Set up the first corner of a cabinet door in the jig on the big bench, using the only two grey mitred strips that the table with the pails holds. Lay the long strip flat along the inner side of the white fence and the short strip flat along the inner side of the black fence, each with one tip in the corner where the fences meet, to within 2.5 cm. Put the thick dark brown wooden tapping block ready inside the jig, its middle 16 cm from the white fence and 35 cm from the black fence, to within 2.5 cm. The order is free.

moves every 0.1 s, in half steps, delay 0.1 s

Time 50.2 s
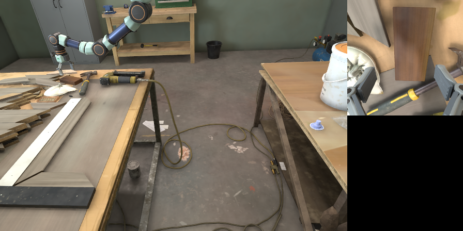C534 R305646620500600500543500590091e380602607

hold
hold
hold
R505510498500502500500
R510522495500504500500
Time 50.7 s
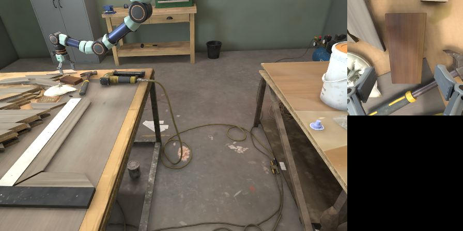C534 R305647621500600500544500590091e380602607

R513540492500504500500
R513550494
R508550496500502500500
R503542499
R500530500
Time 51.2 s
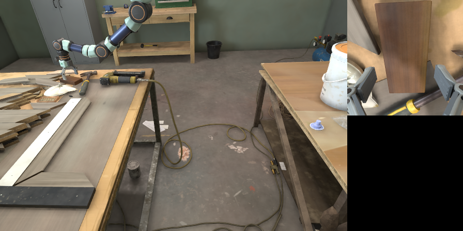C534 R308657620500600500547500588091e383606607

R500522500
R500512500
R500504500
hold
hold
R500500500500500500460
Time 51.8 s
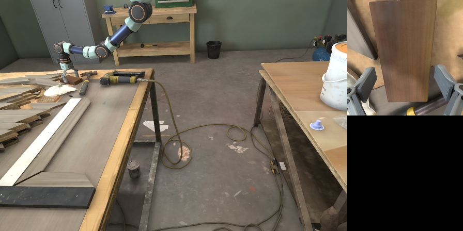C534 R308661620500600500547500588091e383607606

R500500500500500500460
R500500500500500500460
R500500500500500500460
R501500498500500500490
R501500498500500500490
